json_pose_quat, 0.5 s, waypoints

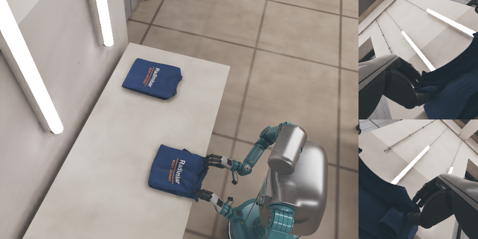R 482 -83 35, 96 9 -27, 27 2 96, 25, tips 15 27 124, 21 67 125, 4 67 125. L 486 122 34, 96 -11 -28, -27 3 -96, 25, tips 15 -27 124, 21 -68 125, 4 -67 125. Base. Camera 472 818 1726, 12 -55 -83, -96 -27 4
{"right": {"position": [0.482, -0.083, 0.035], "rotation": [0.404, 0.538, 0.590, 0.446], "gripper": 0.025, "thumb": [0.015, 0.027, 0.124], "index": [0.021, 0.067, 0.125], "middle": [0.004, 0.067, 0.125]}, "left": {"position": [0.486, 0.122, 0.034], "rotation": [0.401, -0.533, 0.595, -0.449], "gripper": 0.025, "thumb": [0.015, -0.027, 0.124], "index": [0.021, -0.068, 0.125], "middle": [0.004, -0.067, 0.125]}, "base": [0.000, 0.000, 0.000]}

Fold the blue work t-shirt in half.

{"right": {"position": [0.470, -0.083, 0.035], "gripper": 0.023, "thumb": [0.015, 0.028, 0.124], "index": [0.022, 0.066, 0.125], "middle": [0.004, 0.066, 0.125]}, "left": {"position": [0.475, 0.122, 0.035], "rotation": [0.404, -0.530, 0.592, -0.452], "gripper": 0.024, "index": [0.021, -0.066, 0.125], "middle": [0.004, -0.066, 0.125]}}
